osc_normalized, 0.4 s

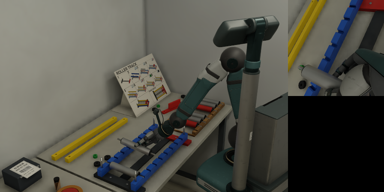R 427 272 100, 34 86 -37, 50 -50 -70, 14, tips 14 27 124, 15 67 125, 6 45 63. Base. Camera -640 1078 955, 71 -57 -41, -63 -77 -2

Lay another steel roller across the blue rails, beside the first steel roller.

[-0.171, 0.296, -0.121, 0.127, 0.129, 0.018, 0.99, 0.011, 0.002, 0.002, 0.000, 0.000, 0.000, 0.000, 0.000, 0.000, 0.000, 0.000, 0.000]
